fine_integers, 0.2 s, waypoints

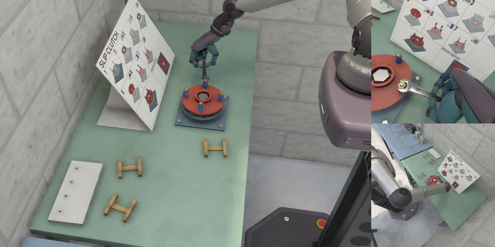R 487 -325 949, -13 20 -97, 99 10 -12, 1, tips 17 35 107, 19 58 109, 6 45 62, -10 43 56, -22 42 51. Base. Camera 360 815 1875, 12 -68 -73, -99 -17 0
48722,-32481,94883,-19621,-21384,-853,150,1721,3490,10668,1865,5786,10884,612,4493,6233,-980,4287,5627,-2198,4175,5077,0,0,0

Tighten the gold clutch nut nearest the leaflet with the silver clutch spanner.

48376,-32437,94862,-20081,-20948,-929,22,1864,4258,10263,1949,5222,10636,608,4501,6361,-991,4305,5656,-2140,4185,5153,-3,33,0
